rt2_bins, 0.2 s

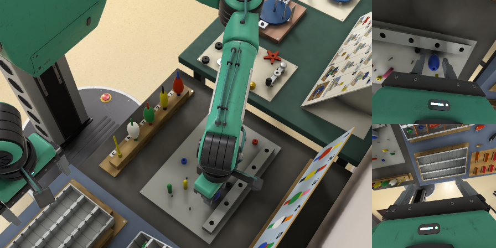R 452 -344 1063, 0 0 -100, 0 -100 0, 110. L 641 -52 789, 0 0 -100, 0 -100 0, 46. Base. Camera 858 -423 1797, -33 41 -85, 79 61 -2

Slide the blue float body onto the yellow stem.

0 128 128 128 128 128 128 0 128 128 128 128 128 128 255 128 128 128
